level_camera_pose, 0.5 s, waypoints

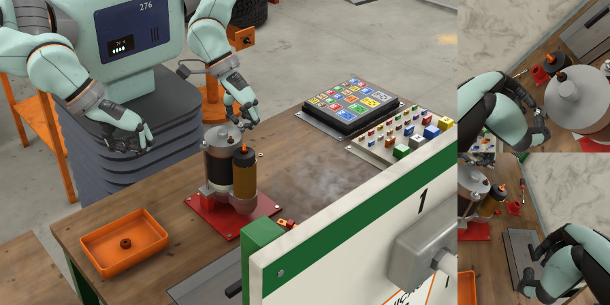R -187 543 726, 0 100 0, 98 -1 -20, 6, tips 14 26 91, 15 53 92, 5 36 62. L 7 616 912, -1 100 0, -77 0 64, 6, tips 15 -26 91, 15 -53 92, 5 -37 62. Base. Camera 795, -2 60 80, 100 3 0
R453636432500600500598499480006t500500500i500500500m500500500 L502654478499600500423500564006t500500500i500500500m500500500 B500500500

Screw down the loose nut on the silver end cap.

R453636432501600500598499480006 L501654478500600500401500486000t500495500i501505500
